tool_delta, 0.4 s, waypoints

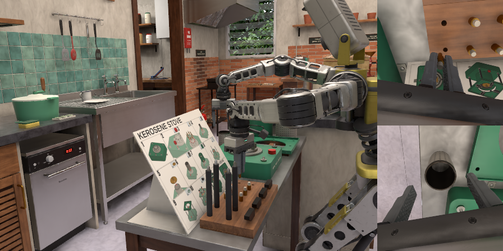R 160 312 1542, 1 100 0, 99 -1 -15, 83. L 161 376 1058, 0 100 0, -68 0 -73, 11. Base. Camera 1207, -1 20 98, 100 4 0

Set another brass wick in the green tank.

R500500500 L446382438499500495489 B500500500
